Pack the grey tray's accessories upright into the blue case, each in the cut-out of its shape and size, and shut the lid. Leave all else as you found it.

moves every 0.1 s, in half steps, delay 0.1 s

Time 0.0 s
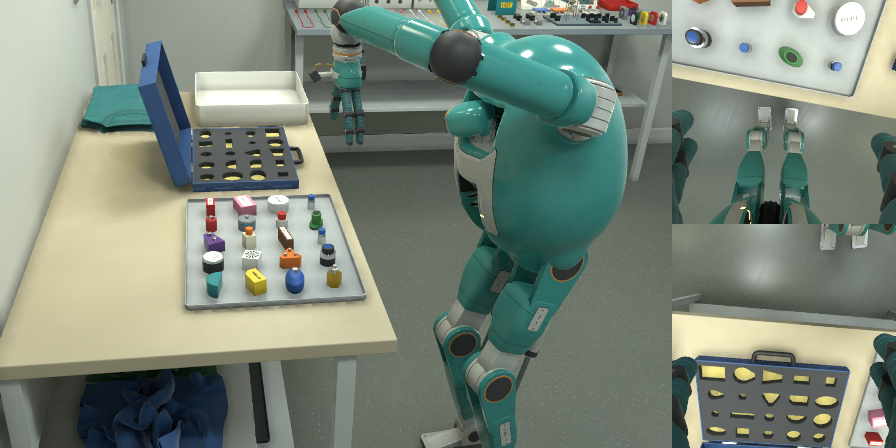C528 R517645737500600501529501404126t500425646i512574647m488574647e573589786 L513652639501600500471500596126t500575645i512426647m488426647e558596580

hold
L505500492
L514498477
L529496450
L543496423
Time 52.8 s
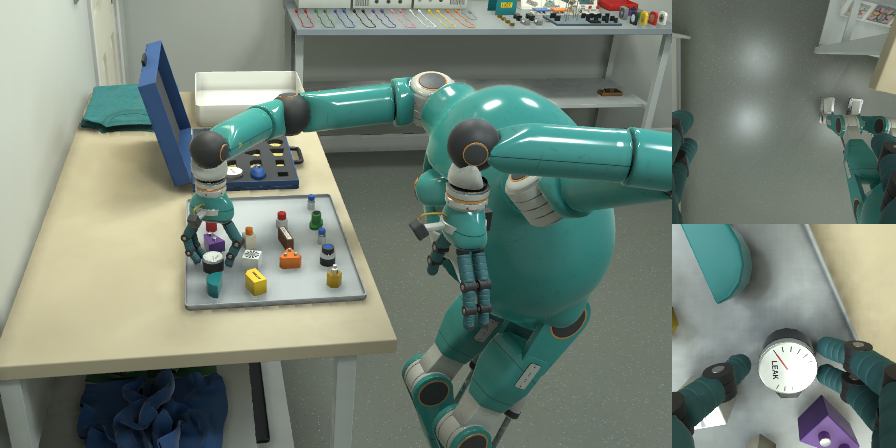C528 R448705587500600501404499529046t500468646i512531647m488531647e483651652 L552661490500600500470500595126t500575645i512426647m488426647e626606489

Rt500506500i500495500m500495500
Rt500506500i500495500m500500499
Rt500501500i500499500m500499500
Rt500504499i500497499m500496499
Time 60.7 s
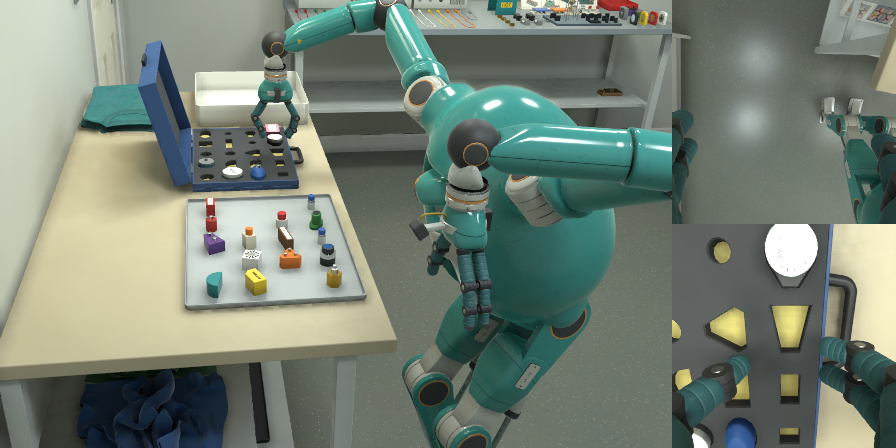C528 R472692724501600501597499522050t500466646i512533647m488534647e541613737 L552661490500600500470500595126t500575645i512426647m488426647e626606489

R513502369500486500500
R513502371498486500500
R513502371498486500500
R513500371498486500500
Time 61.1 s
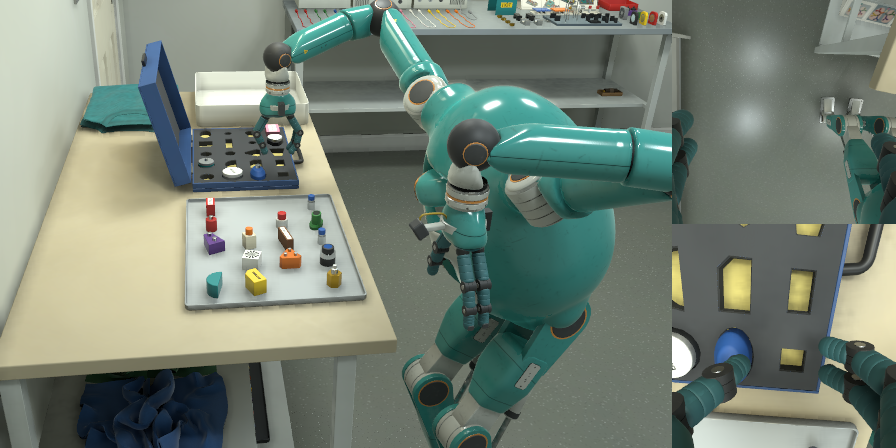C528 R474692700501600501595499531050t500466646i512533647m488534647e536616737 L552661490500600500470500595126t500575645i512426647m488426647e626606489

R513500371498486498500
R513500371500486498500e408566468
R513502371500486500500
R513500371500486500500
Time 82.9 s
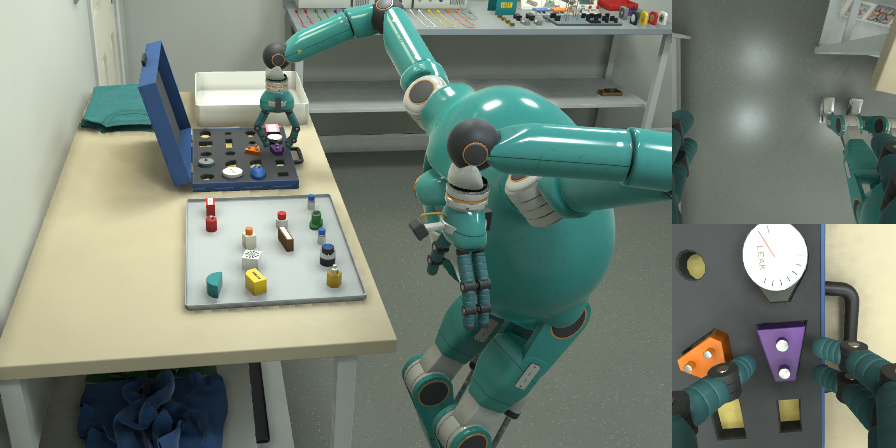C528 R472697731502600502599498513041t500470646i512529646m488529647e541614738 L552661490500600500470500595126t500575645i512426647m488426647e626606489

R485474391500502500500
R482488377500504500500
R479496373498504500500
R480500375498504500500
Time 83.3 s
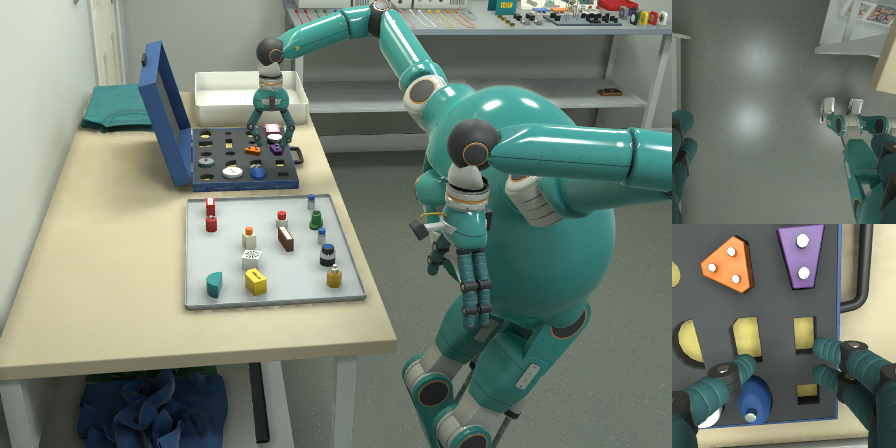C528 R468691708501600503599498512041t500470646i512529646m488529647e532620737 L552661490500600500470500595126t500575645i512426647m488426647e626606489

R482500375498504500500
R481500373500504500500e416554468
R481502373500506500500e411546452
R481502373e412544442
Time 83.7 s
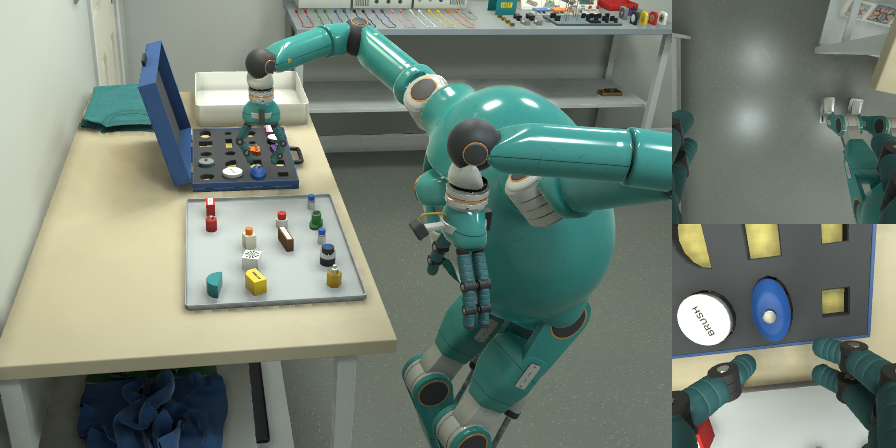C528 R464691681501600503600499509041t500470646i512529646m488529647e514631730 L552660490500600500470500595126t500575645i512426647m488426647e626606489

R482502375498504500500
R480500375498504500500
R480498375500506500500
R481502373
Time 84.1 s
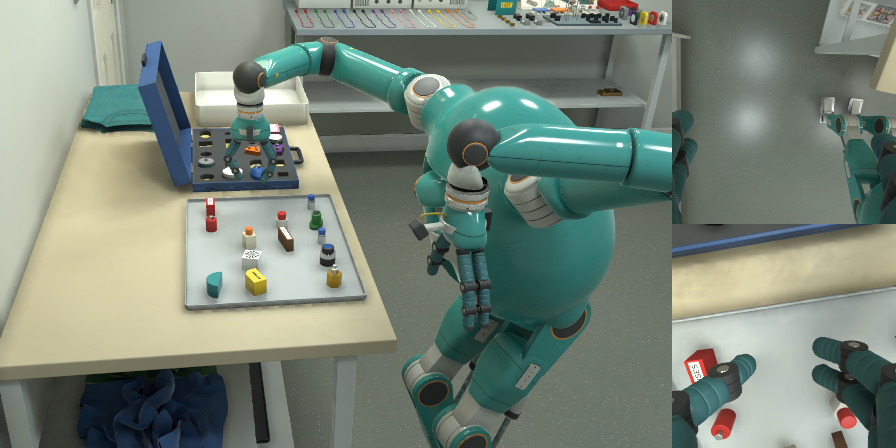C528 R459691653501600502600499505041t500470646i512529646m488529647e496640713 L552660490500600500470500595126t500575645i512426647m488426647e626607489

R479502373498504500500
R480500375498504500500
R482500375500504502500
R482500375500504502500
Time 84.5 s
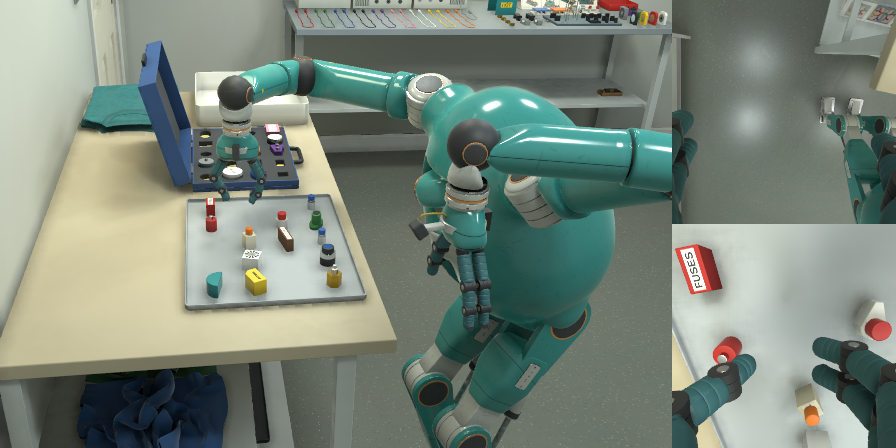C528 R456692630501600502600499502041t500470646i512529646m488529647e486643696 L552661490500600500470500595126t500575645i512426647m488426647e626607489

R482502375498504502500
R480502375498504502500
R480500377498504502500
R482500387
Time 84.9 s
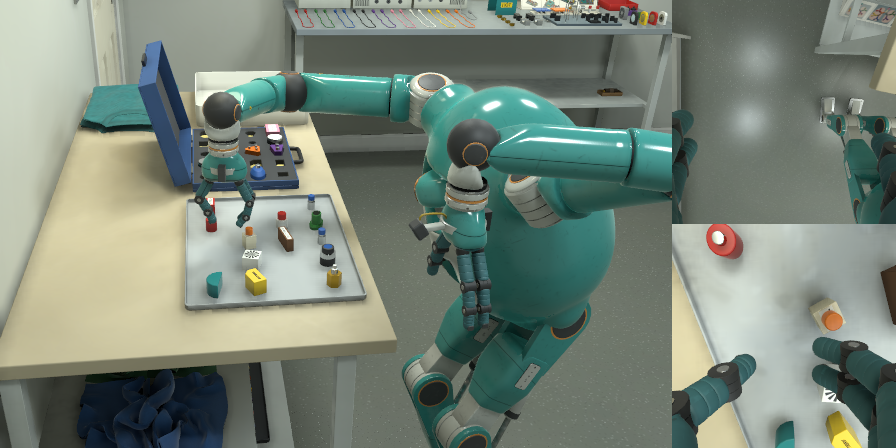C528 R451692599500600502600500499041t500470646i512529646m488529647e481644662 L552661490500600500470500595126t500575645i512426647m488426647e626607489

R486500405
R489502429
R491504453
R494506474
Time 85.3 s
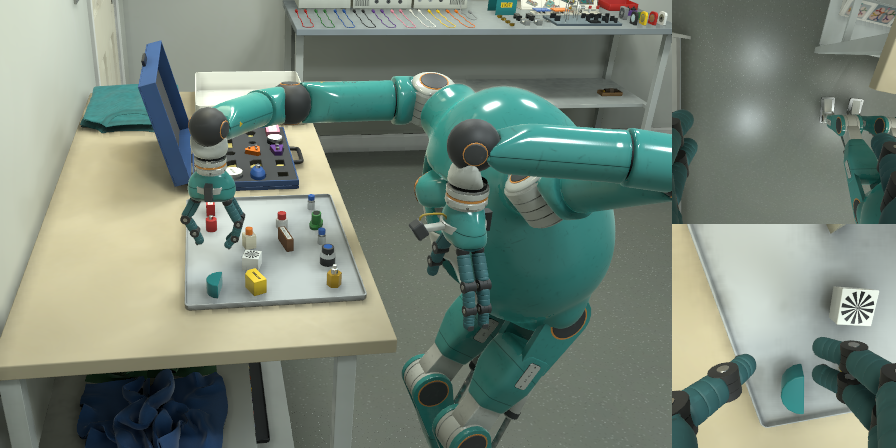C528 R449692582500600502600500498041t500470646i512529646m488529647e483643646 L552661490500600500470500595126t500575645i512426647m488426647e626607489

R497504490
R498502498500502500500
R500500500
R500500500500500500500
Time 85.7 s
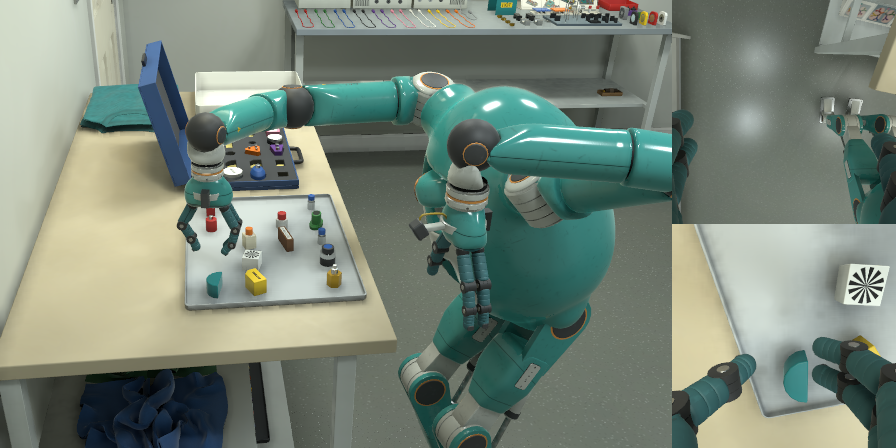C528 R448692578500600502600500497041t500470646i512529646m488529647e485643642 L552661490500600500470500595126t500575645i512426647m488426647e626607489

R500500500 B500502500
B501509500
B503517499
B504524499
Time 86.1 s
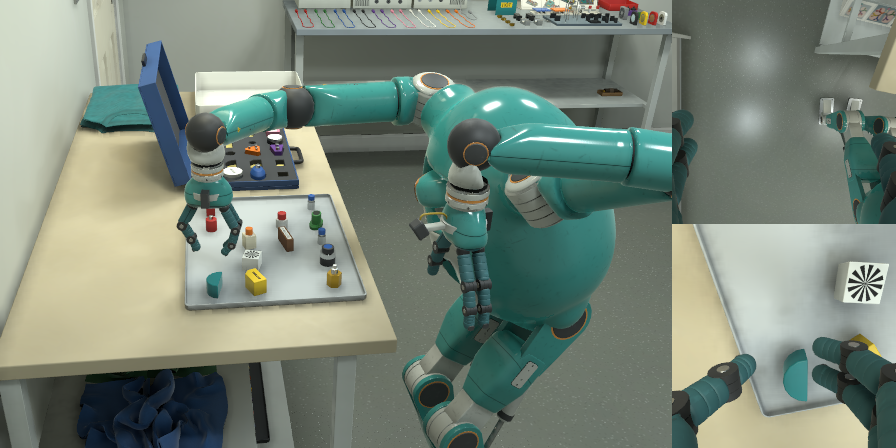C528 R448692577500600502600500498041t500470646i512529646m488529647e485643638 L552660489500600500470500595126t500575645i512426647m488426647e627607486

B504526499
B503523499
B502515499
hold
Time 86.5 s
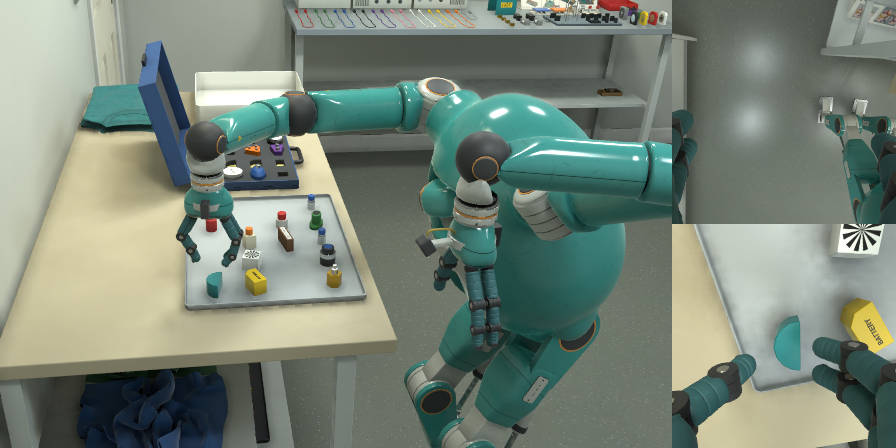C528 R450692566500600502600500497041t500470646i512529646m488529647e486643630 L553661478500600500471500596126t500575645i512426647m488426647e628607478

hold
B500500500
R500506502
R502516500
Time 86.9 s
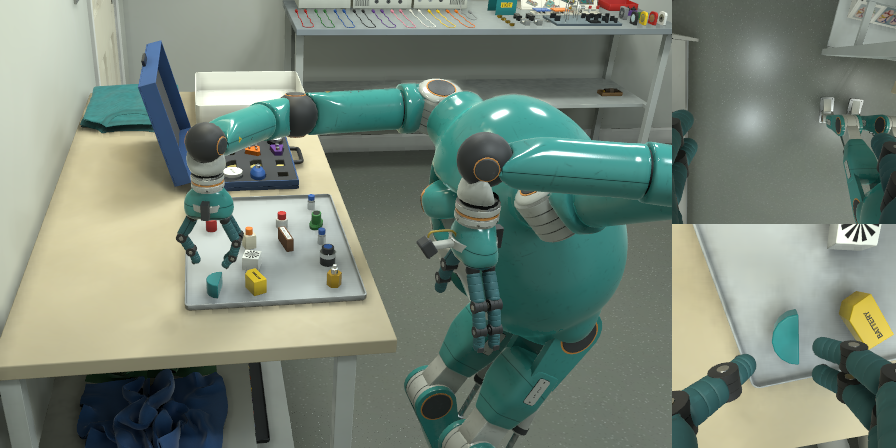C528 R450692566500600502600500497041t500470646i512529646m488529647e487643629 L553660478500600500471500596126t500575645i512426647m488426647e628607476

R500528504
R499536508
R500540506
R500538500
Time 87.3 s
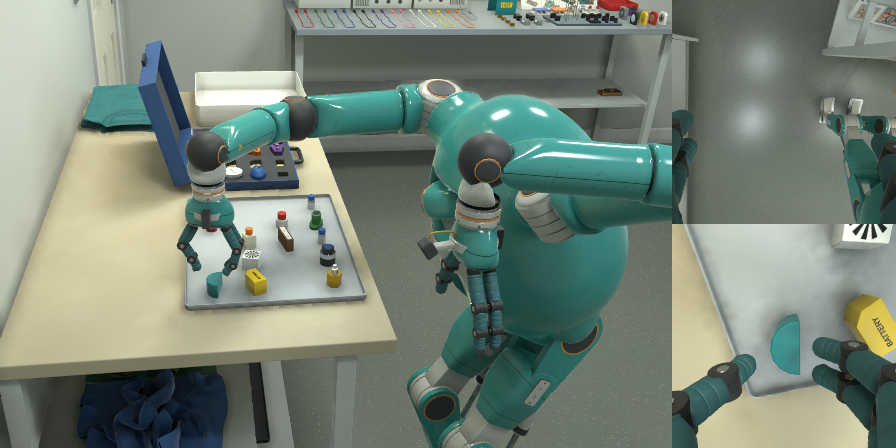C528 R450699567500600502600500497041t500470646i512529646m488529647e486647631 L553660477500600500471500596126t500575645i512426647m488426647e628607476

R500526498
R500516500
R500508500
hold
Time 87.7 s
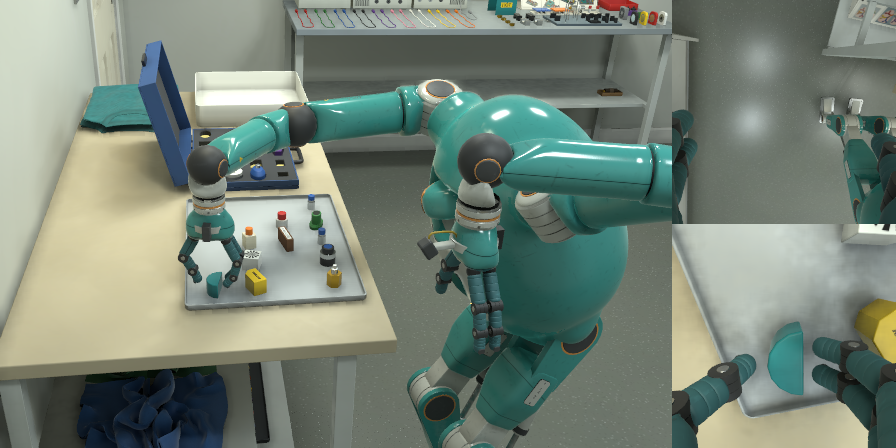C528 R450704566500600502600500497041t500470646i512529646m488529647e486649631 L553661477500600500471500596126t500575645i512426647m488426647e628607476

hold
hold
Rt500505500i500496500m500494500
hold
Rt500505500i500496500m500494500
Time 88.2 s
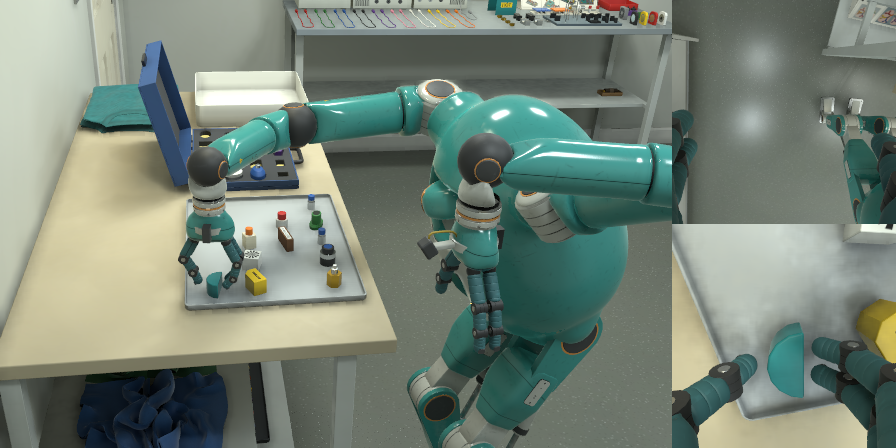C528 R450704566500600502600500497037t500473646i512527646m488526647e486649631 L553661477500600500471500596126t500575645i512426647m488426647e628607476

Rt500505500i500496500m500494500
Rt500505500i500496500m500494500
Rt500505500i500496500m500494500
Rt500505500i500496501m500497500
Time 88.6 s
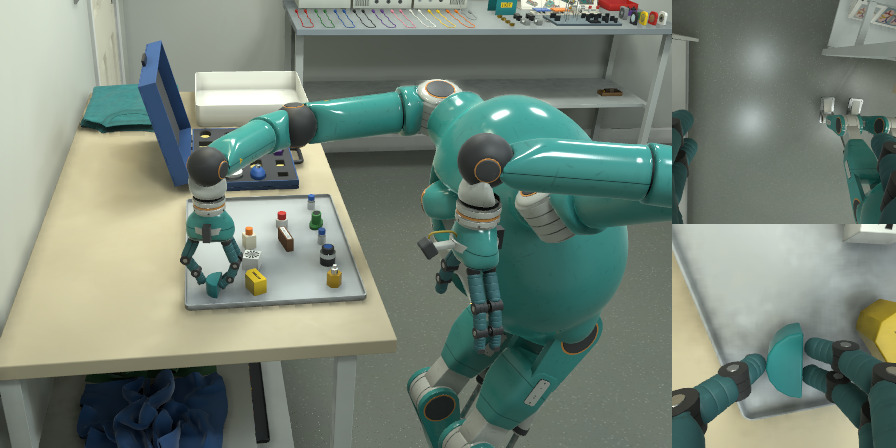C528 R450704566500600502600500497025t500479646i512522646m488520647e486649631 L553661477500600500471500596126t500575645i512426647m488426647e628607476

Rt500500499i500496500m500499499
Rt500500499i500498500
Rt500505498i500498499m500495498
Rt500510497i500497498m500493498
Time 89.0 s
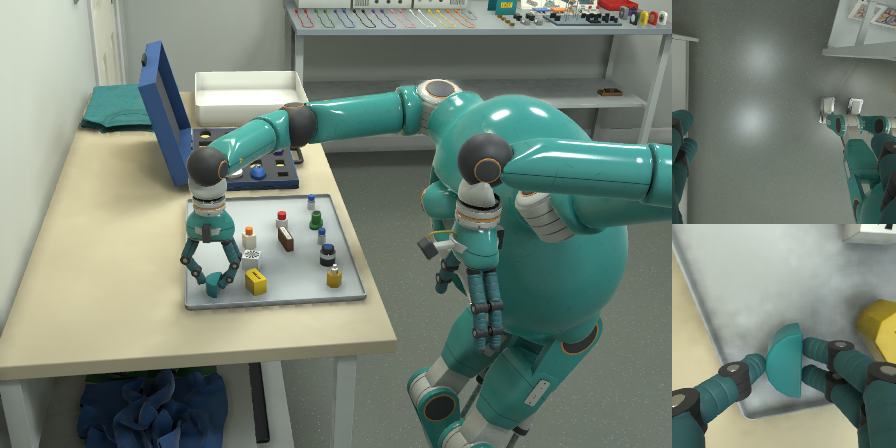C528 R450704566500600502600500497025t500478646i512520647m488520647e486649631 L553661477500600500471500596126t500575645i512426647m488426647e628607476

Rt500512497i500495498m500491498
Rt500510497i500494498
hold
Ri500493498
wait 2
R500484502
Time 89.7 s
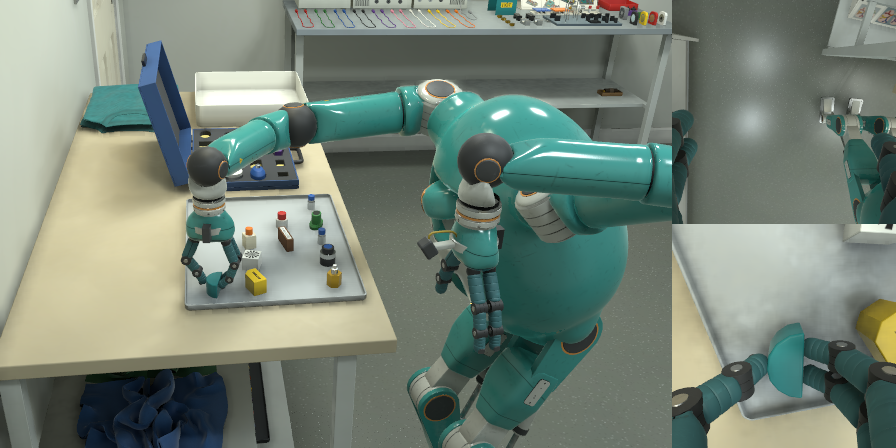C528 R450704566500600502600500497022t500480645i512521646m488519647e486649631 L553661477500600500471500596126t500575645i512426647m488426647e628607476

R500466506
R499444522
R497432546
R495436578500498500500
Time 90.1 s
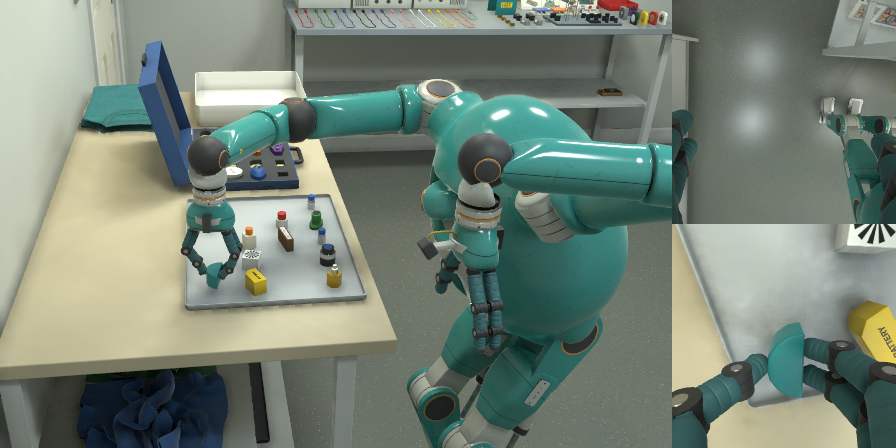C528 R450698568499600502600501497022t500480645i512521646m488519647e486646633 L553661477500600500471500596126t500575645i512426647m488426647e628607476

R495452605500496500500
R494470619500494498500
R494482623500494498500
R494494623500494498500
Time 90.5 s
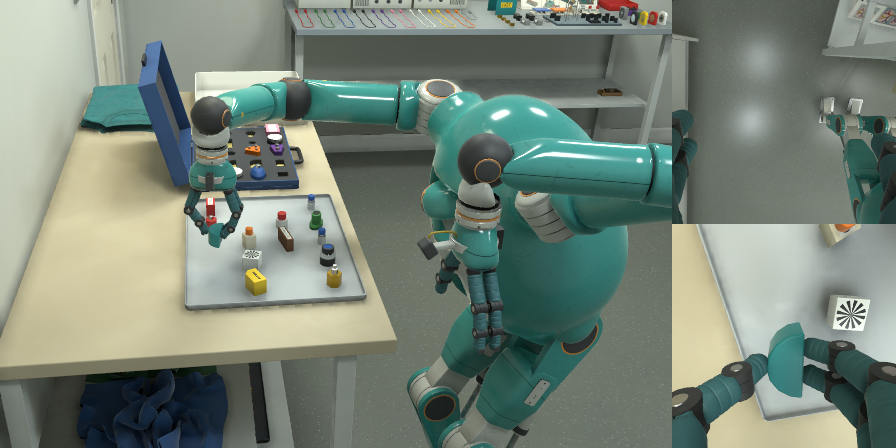C528 R448686592499600501600501500022t500480645i512521646m488519647e484641660 L553661477500600500471500596126t500575645i512426647m488426647e628607476

R494498623500494498500
R494498625502494498500
R492498625502494498500
R492500625500494498500
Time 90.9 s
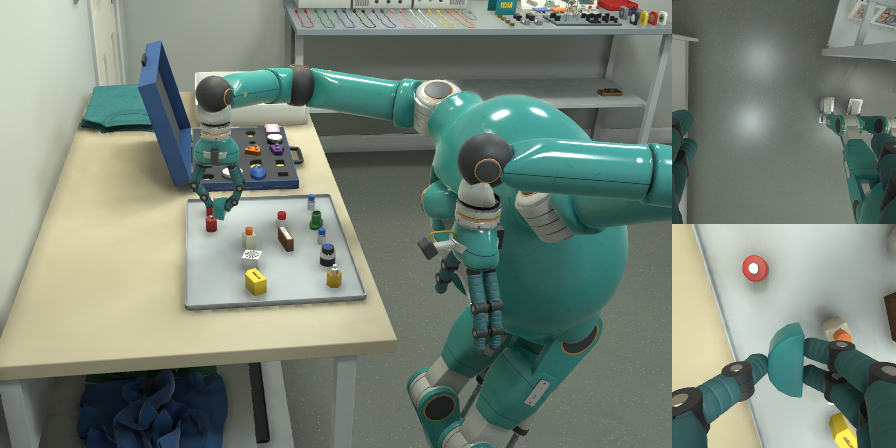C528 R447686619500600502600500505022t500480645i512521646m488519647e489641682 L553661477500600500471500596126t500575645i512426647m488426647e628607476

R494500623500494498500
R494500625502494498500
R494500623500492498500
R492500623500494500500
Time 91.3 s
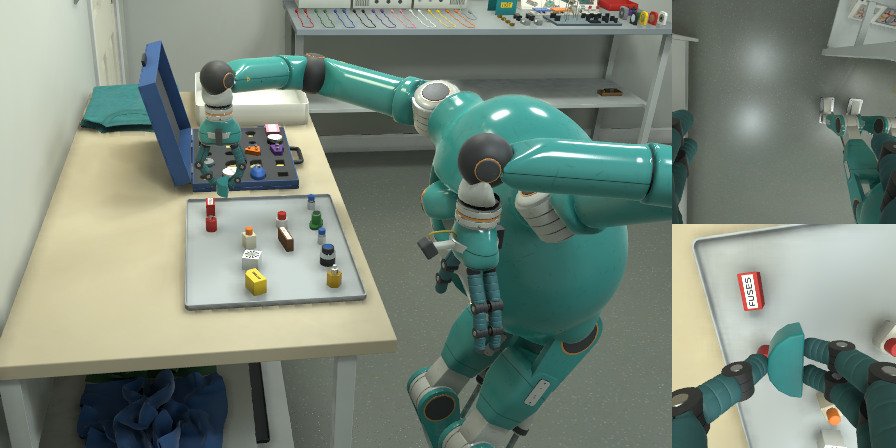C528 R446686646502600501600498510022t500480645i512521646m488519647e498639699 L553661477500600500471500596126t500575645i512426647m488426647e628607476

R492500625502494500500
R494500625502494500500
R494500625500494500500
R494500623500494500500
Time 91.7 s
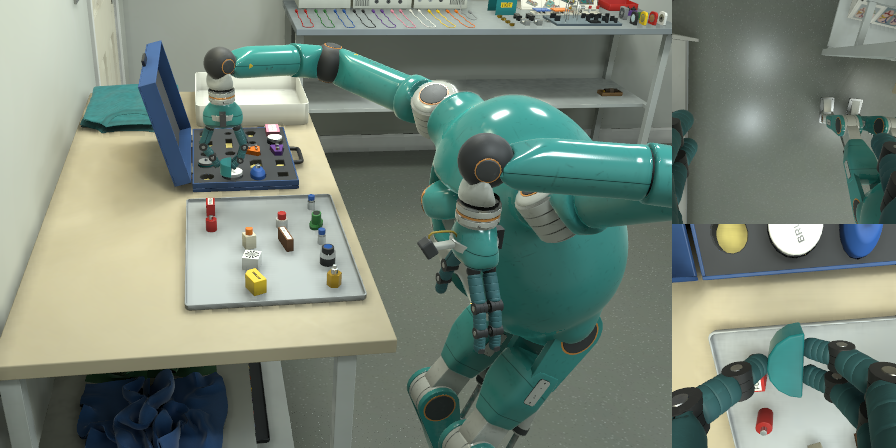C528 R445686672502600501599498514022t500480645i512521646m488519647e508636711 L553661477500600500471500596126t500575645i512426647m488426647e628607476

R494502623502494498500
R492510621502494500500
R494520615500496500500
R496532592500498500500
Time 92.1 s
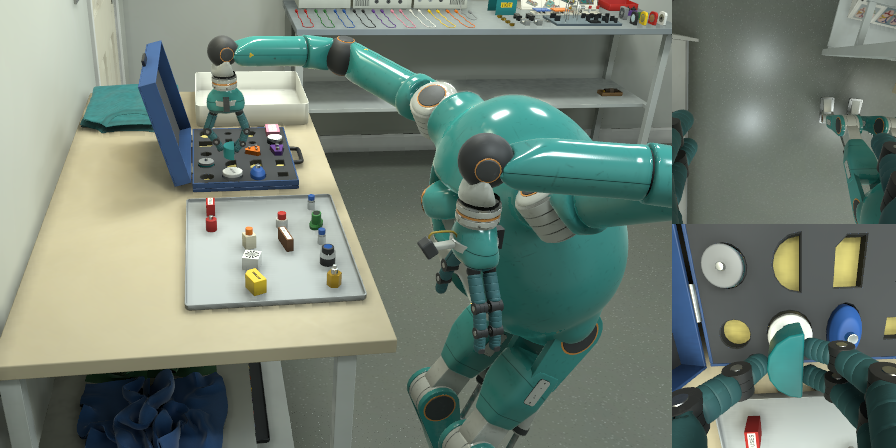C528 R443687699503600501598497519022t500480645i512521646m488519647e514634716 L553661477500600500471500596126t500575645i512426647m488426647e628607476

R496540566502498500500
R499540538
R499532516
R498518504
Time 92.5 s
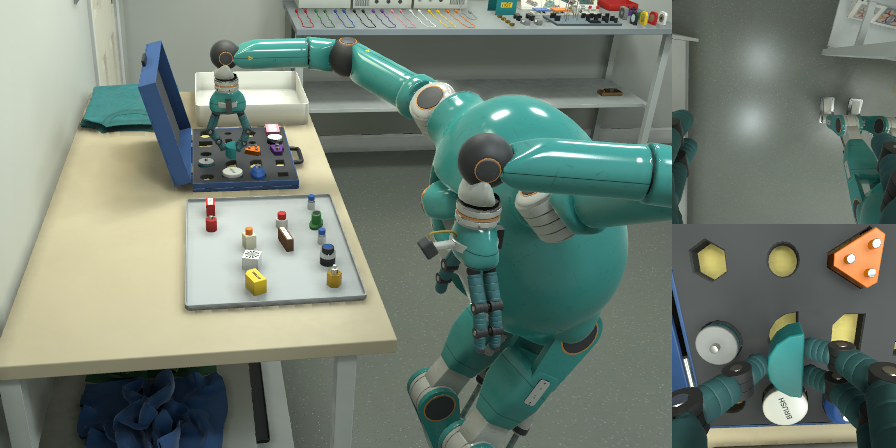C528 R443695711504600502598496520022t500480645i512521646m488519647e515636717 L553661477500600500471500596126t500575645i512426647m488426647e628607476

hold
hold
hold
R502500498
R502504498
